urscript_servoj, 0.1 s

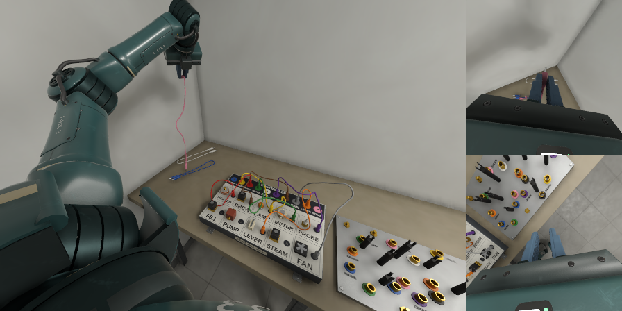R joints 115 61 -112 139 -97 83 -79, 350 -228 187, 24 -10 -97, -40 -92 0, 22. L joints 133 67 -105 74 -125 100 59, 476 630 461, 27 66 -70, 92 -39 -1, 10. Torso joints 443. Base. Head 40 34. Camera 97 57 539, 63 53 -56, 64 -76 0
servoj([2.0011, 1.0587, -1.9537, 2.4260, -1.6983, 1.4554, -1.3779]) # right
rq_move(205) # right
servoj([2.3158, 1.1607, -1.8258, 1.2854, -2.1882, 1.7428, 1.0274]) # left
rq_move(231) # left
set_torso([0.443])
set_base([0.000, 0.000, 0.0000])
set_head([0.7004, 0.5996])

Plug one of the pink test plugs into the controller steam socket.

servoj([2.0023, 1.0579, -1.9523, 2.4255, -1.6956, 1.4564, -1.3783]) # right
servoj([2.3649, 1.0713, -1.7914, 1.1504, -2.1561, 1.7539, 0.8987]) # left
rq_move(255) # left
set_base([0.000, 0.000, 0.0002])
